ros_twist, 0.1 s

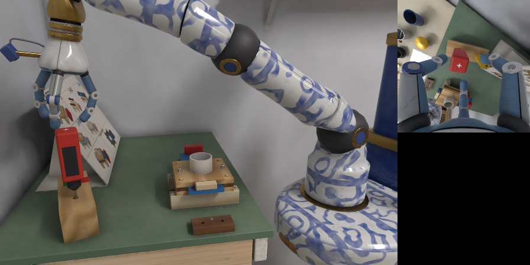R 659 -158 1093, 18 -4 -98, -25 -97 -1, 69, tips 0 -43 146, 37 21 146, -37 21 146. Base. Camera 639 493 1248, -37 -87 -31, -92 40 -1

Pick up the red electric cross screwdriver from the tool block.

twist: {linear: {x: -0.006, y: 0.011, z: -0.021}, angular: {x: 0.05, y: 0.10, z: 0.04}}
gripper: {position: 0.069}
thumb: {thumb_x: 0.000, thumb_y: 0.000, thumb_z: 0.000}
index: {index_x: 0.000, index_y: 0.000, index_z: 0.000}
middle: {middle_x: 0.000, middle_y: 0.000, middle_z: 0.000}
cmd_vel: {linear: {x: 0.000, y: 0.000}, angular: {z: 0.00}}
